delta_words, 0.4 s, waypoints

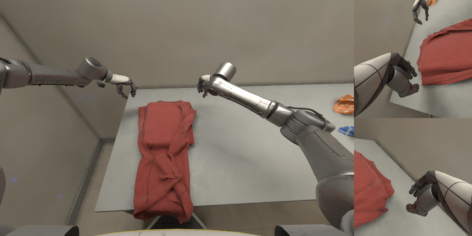R 152 501 635, -3 100 8, -31 -8 95, 29, tips 15 28 134, 24 73 136, 6 74 135, -11 75 131. L -280 501 609, 3 100 2, -83 3 -55, 22, tips 16 -33 133, 24 -71 135, 6 -72 134, -11 -74 132. Base. Head 0 49. Camera 1445, 0 75 66, 100 0 0

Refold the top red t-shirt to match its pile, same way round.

R left 30 down 93 near 32 tipnear 4 cw 17 tipright 1t500500500i500500500m500500500r500499500 L right 31 down 97 away 23 tipnear 1 cw 15 tipleft 2 open 8t498506501i500497501m500498501r500500500 B500500500 E500500
